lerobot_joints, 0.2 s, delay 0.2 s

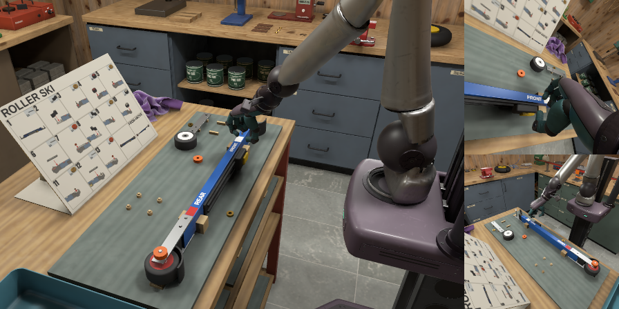R joints -10 14 -28 128 1 3 8, 459 -117 101, 0 -3 -100, 91 -40 1, 15, tips 17 25 106, 17 67 107, 6 43 74, -10 40 66, -21 39 59. Torso joints 680. Base. Camera 176 784 676, 27 -79 -55, -94 -33 1
{"j1.pos": -10.3, "j2.pos": 14.0, "j3.pos": -28.2, "j4.pos": 127.8, "j5.pos": 0.8, "j6.pos": 2.8, "j7.pos": 7.7, "grip.pos": 15, "thumb_x.pos": 16.7, "thumb_y.pos": 25.1, "thumb_z.pos": 106.1, "index_x.pos": 17.3, "index_y.pos": 66.9, "index_z.pos": 107.3, "middle_x.pos": 5.7, "middle_y.pos": 43.0, "middle_z.pos": 73.9, "ring_x.pos": -10.0, "ring_y.pos": 39.8, "ring_z.pos": 65.7, "little_x.pos": -21.4, "little_y.pos": 39.0, "little_z.pos": 59.3, "t1.pos": 680.2, "forward.pos": 0.0, "left.pos": 0.0, "turn_left.pos": 0.0}

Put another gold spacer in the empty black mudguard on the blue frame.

{"j1.pos": -48.9, "j2.pos": 19.9, "j3.pos": -60.0, "j4.pos": 129.7, "j5.pos": -0.2, "j6.pos": 6.3, "j7.pos": 26.9, "grip.pos": 15, "thumb_x.pos": 16.8, "thumb_y.pos": 26.5, "thumb_z.pos": 106.4, "index_x.pos": 17.3, "index_y.pos": 67.9, "index_z.pos": 107.3, "middle_x.pos": 6.1, "middle_y.pos": 43.7, "middle_z.pos": 74.8, "ring_x.pos": -10.0, "ring_y.pos": 40.0, "ring_z.pos": 65.0, "little_x.pos": -21.4, "little_y.pos": 38.6, "little_z.pos": 59.6, "t1.pos": 680.0, "forward.pos": 0.1, "left.pos": 0.0, "turn_left.pos": 0.0}
